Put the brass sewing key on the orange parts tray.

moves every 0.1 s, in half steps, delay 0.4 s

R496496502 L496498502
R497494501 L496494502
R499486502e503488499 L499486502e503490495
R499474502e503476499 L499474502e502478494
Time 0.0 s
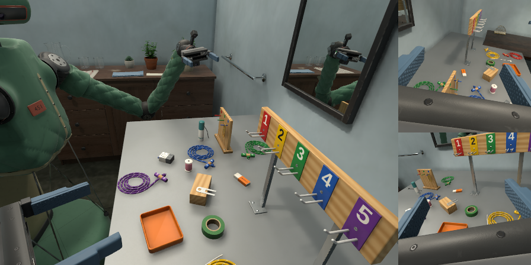C529 R470565307576507565565496424110e348657283 L510552488543507410410512458110e423649575

R496462502e502464501 L496464502e500468496
R496456502e503458499 L496456502e502462497
R498448503e506452494 L498448503e507454497
R499446502e507450493 L499446502e509452496
R497450501e505454496 L497452501e505458496
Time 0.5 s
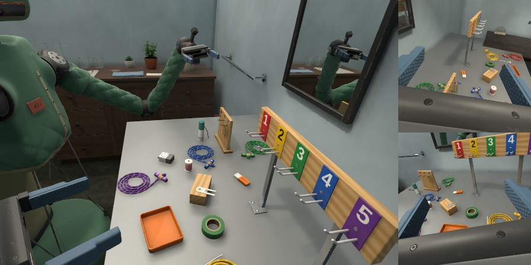C529 R470561307576507565565497424110e348652283 L510547488543507410410512458110e423644575

R497454501e503458499 L496458502e500462496
R498456503e503458499 L498458503e500462496
R498454503e503456499 L498454503e503458495
R496456502e502458501 L497458501e500460496
R497456501e502458501 L497456501e500460496
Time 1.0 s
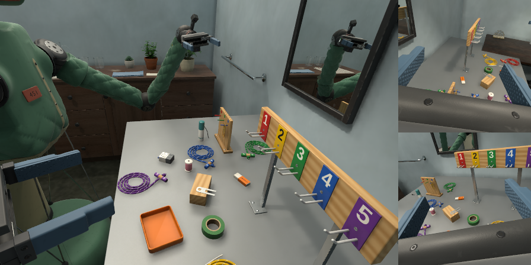C529 R470548307576507565565497424110e348640282 L510534488543507410410512458110e424632576

R497454501e503456499 L496456502e502460497
R498454503e504456498 L498454503e503460495
R498456503e504458498 L498456503e503460495
R498454503e503456499 L498456503e503460495
R496456502e503456499 L496458502e502460497
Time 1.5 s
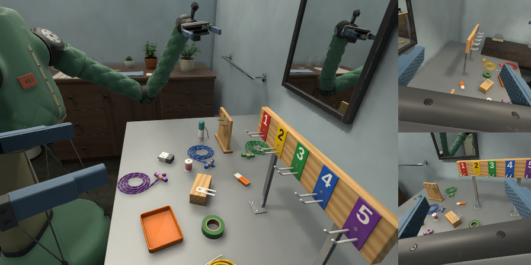C529 R470536307576507565565497424110e348628282 L510523488543507410410512458110e424620576

R496456502e503456499 L496456502e503460495
R497454501e504456498 L496456502e503460495
R497456501e503458499 L497458501e503460495
R496460502e502460501 L499460502e500462496
R498464503e501462503 L498464503e499466494
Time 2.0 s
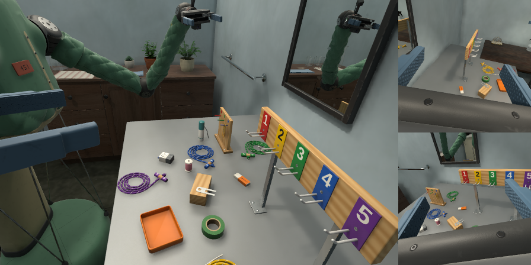C529 R470525307576507565565497424110e348617282 L510511488543507410410512458110e424609576

R498474503e500470504 L496474502e497474493
R496484502 L496486502
hold
R499496502
hold
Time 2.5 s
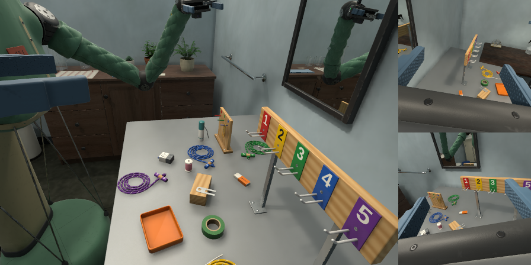C529 R470516307576507565565497424110e348607283 L510502488543507410410512458110e423599575

hold
R496496507500500500495
R504508527498502503500
R513522551496504507489
R517532575496506510500
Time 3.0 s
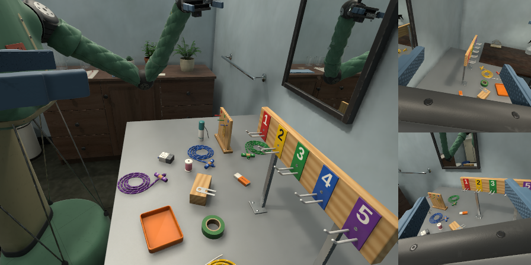C529 R471516307576507565565497424110e348607283 L510502488543507410410512458110e423599575

R520540591495508511493
R522544597495508511500
R522546597495508511493
R522546597494508510500
R522546599492508512494
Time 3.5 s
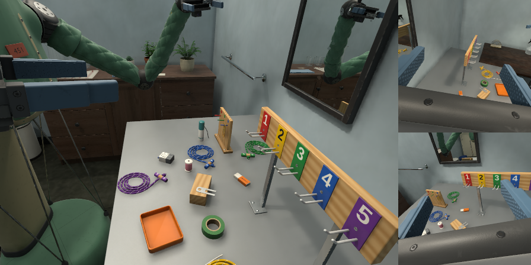C529 R475523322578514561562499421092e345606282 L510502488543507410410512458110e423599576

R522544599494508513500
R521544598495508511493
R520544596495508511500
R521546598495510511493e571492505
R522546597495510511500e583508519
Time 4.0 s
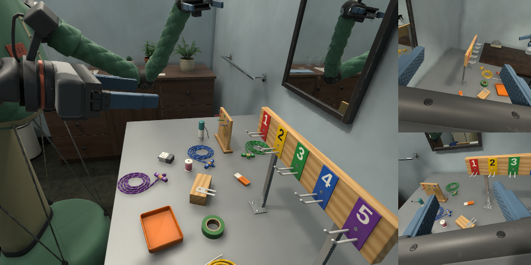C529 R482537349580526554556501417079e348599278 L510502488543507410410512458110e423599575

R522546599495508511494e592520535
R522546597494508510500e595532551
R522546597494508510493
R522546597494508513500 L496496502
R522546597494510513493
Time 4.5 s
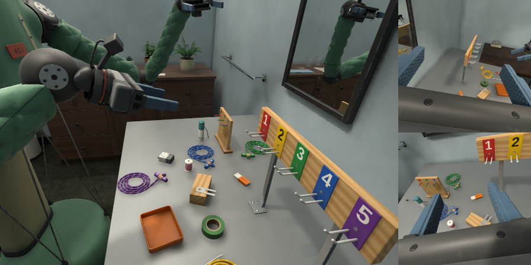C529 R489550375581537546548503412059e365600280 L510502488543507410410512458110e423599575

R524546596495510511500
R524548596495510511497
R524548593495508511500
R524548593494508510500
R528552594494510510500
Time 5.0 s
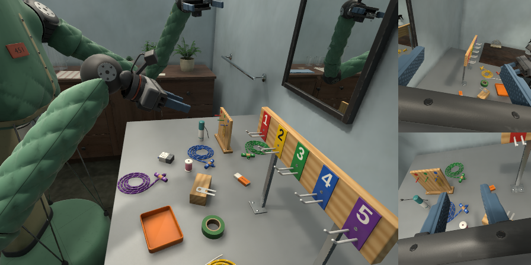C529 R496564401580547537540503408045e390612301 L510502488543507410410512458110e423599575

R529552592496510510500
R530552588496510510500
R530552583495510511500e560492559
R530548571494508510500e577446509
R533544556495508508500e580432494
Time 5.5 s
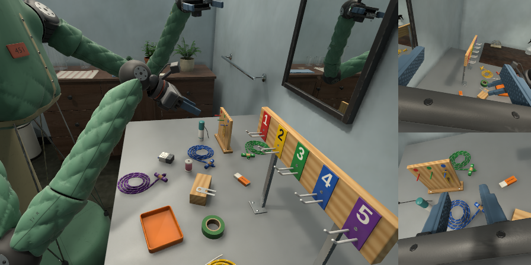C529 R505579426578557527531502405042e406623327 L510502488543507410410512458110e423599575

R530534535497508508500e557452503
R523524519497506508500e537474512
R511512509e520488510
Re507496504
R497498498500500500500
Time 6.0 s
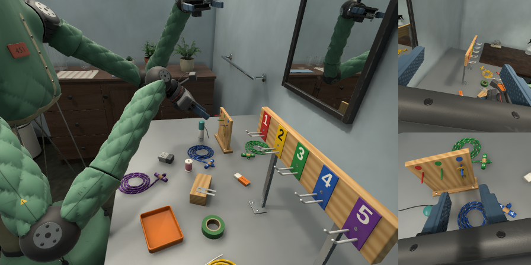C529 R514592444574564517522500403042e424613334 L511502488543507410410512458110e423599576

hold
R503502499
R528524504e508494503
R556552509e515486502
R563558509e518486505
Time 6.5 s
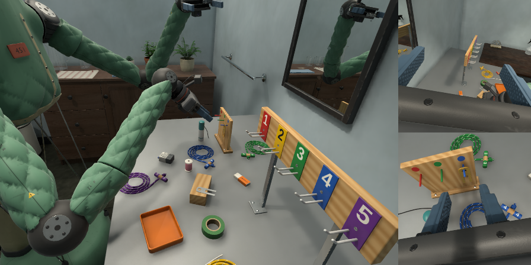C529 R516594445573566516521500402042e426612334 L510502488543507410410512458110e423599576

R556550509e516488508
R539534506e512494510
R521516504e506498509
R509506501
hold
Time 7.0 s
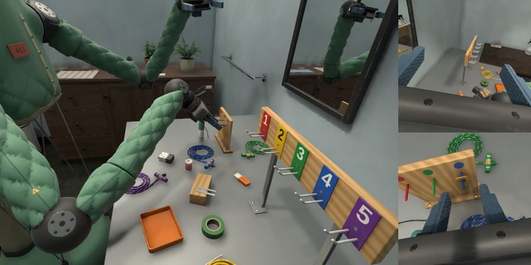C529 R529607448573566515521499402042e429609335 L511502488543507410410512458110e423599576

hold
R498496499502500501460
R498496499502500501460
R498498499500500500460
hold
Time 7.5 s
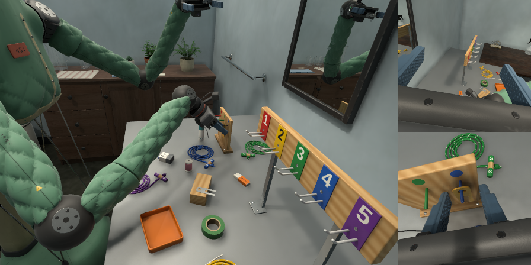C529 R532609448573566516521500402042e430609336 L510502488543507410410512458110e423599576

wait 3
R492494497
R486490496
R477488495
R468488491498498499500e495496485
R464480482490494501500e503482476
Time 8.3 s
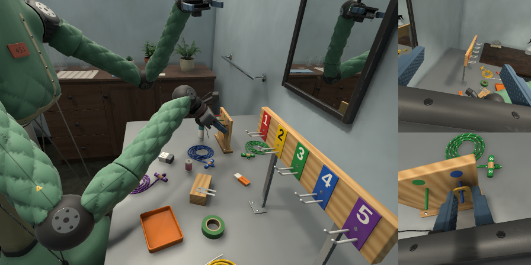C529 R532609448573566516521500402021e430609336 L510502488543507410410512458110e423599576

R465470473480490502500
R463468462473484504500
R461474449468482506500
R461480442468480506500
R463484439468480506500
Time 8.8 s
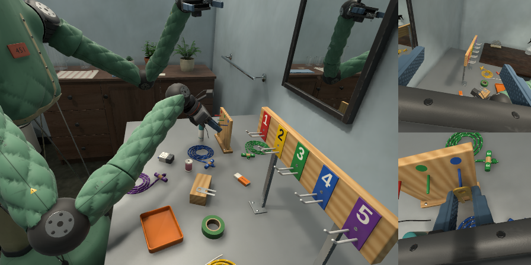C529 R525606445573567515524495403021e429605330 L510502488543507410410512458110e423599576

R464486434467480507500
R465490435467480507500
R468494435469478508500
R469496433467478510500
R468498435469478511500
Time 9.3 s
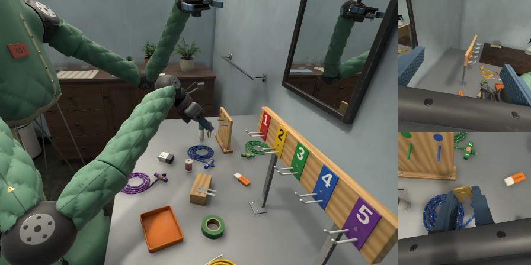C529 R514601431568573506541469414021e429592315 L510502488543507410410512458110e423599576

R470498436469478511500
R470500436470476510500
R471500434472476511500
R469504433471476512500
R471504434471476515500
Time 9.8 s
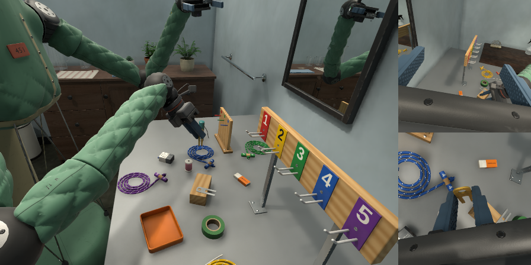C529 R506600413561579497561451437021e425579300 L510502488543507410410512458110e423599576

R472506435473476513500
R472506435473476513500
R470508436473476516500
R472510435473476516500
R474510436476476516500
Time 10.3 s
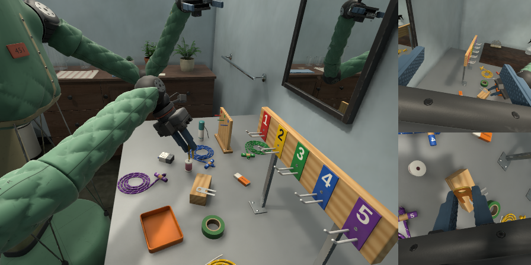C529 R498601395553584488578446468021e416568287 L510502488543507410410512458110e423599576

R473512438476476516500
R473514438477474518500
R473516438477474518500
R474518436477474518500
R476522440478476519500
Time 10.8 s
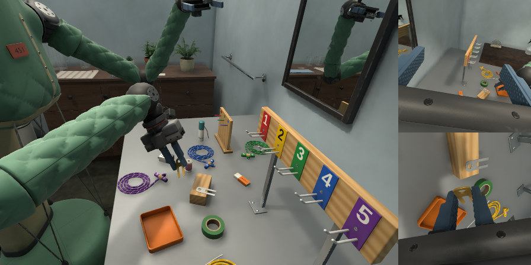C529 R491605377545587478589454500021e407558276 L510502488543507410410512458110e423599576

R476528440477474521500
R478528446480474520500
R480532454480474520500
R483534463480474520500
R490532479484480518500e513502506
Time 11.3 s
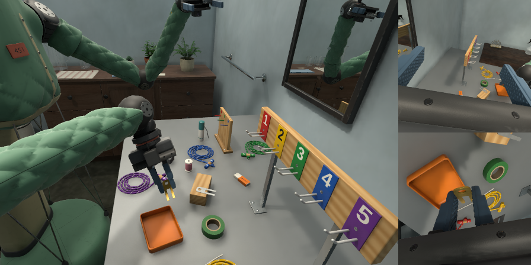C529 R484611360536588470591474531021e397552269 L510502488543507410410512458110e423599576

R494524491489484514500
R498510499495490508500
hold
hold
hold
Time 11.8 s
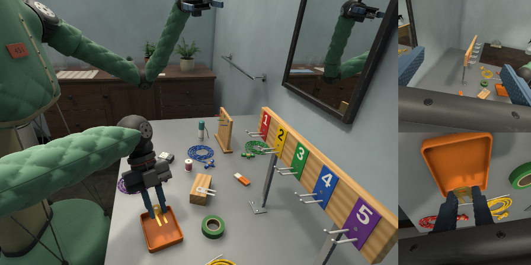C529 R481621349527588462585497553021e395550268 L510502488543507410410512458110e423599576

hold
hold
R498496503
R497494505
hold
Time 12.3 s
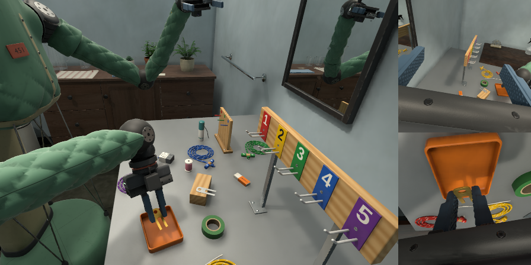C529 R481622349526589462583500556021e395550268 L510502488543507410410512458110e423599576

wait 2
R498518503
R500538507498502499500
R501540506
R501530503
R496520502
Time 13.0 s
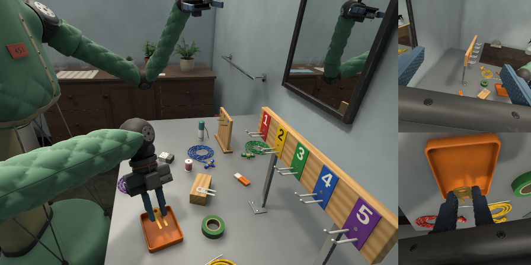C529 R480622350526589462583500556021e396551269 L510502488543507410410512458110e423599576

R496510502
hold
hold
hold
R499496502500500500516
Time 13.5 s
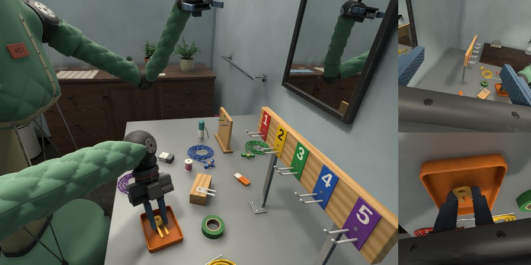C529 R481631351526588461583500555021e397555270 L510502488543507410410512458110e423599576

hold
hold
hold
R496486502
R493468507
R489446517
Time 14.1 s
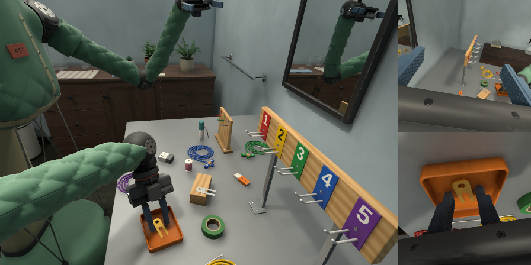C529 R481632351526588461583500555037e397555270 L510502488543507410410512458110e423599576

R484426525
R479416529
R477414533
R477420533
R482436529
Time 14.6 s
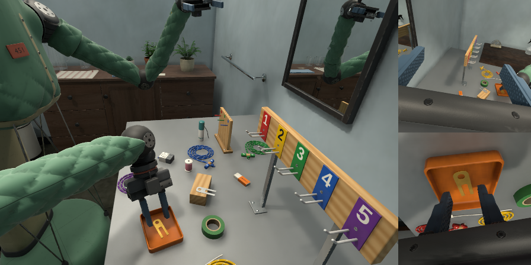C529 R479624353526588461583500555037e398552270 L510502488543507410410512458110e423599576

R487456520
R493480507
R497494501
R497498501
hold
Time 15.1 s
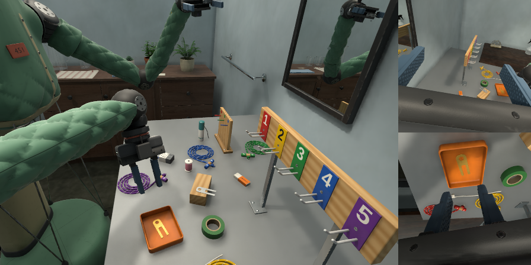C529 R474604361526588461583500555037e401549271 L510502488543507410410512458110e423599575

hold
hold
hold
hold
hold
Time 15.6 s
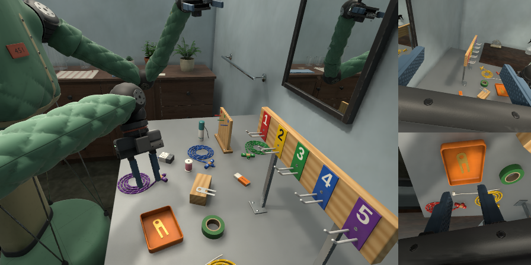C529 R474603361526588461583500555037e401549271 L510502488543507410410512458110e423599576

hold
hold
hold
hold
hold
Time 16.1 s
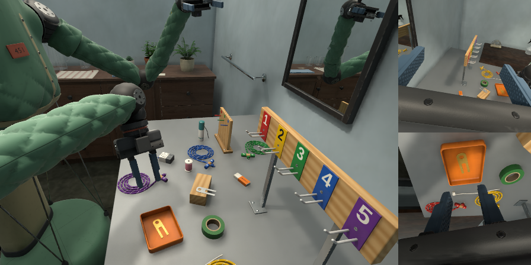C529 R474603361526588461583500555037e401549271 L510502488543507410410512458110e423599576

done
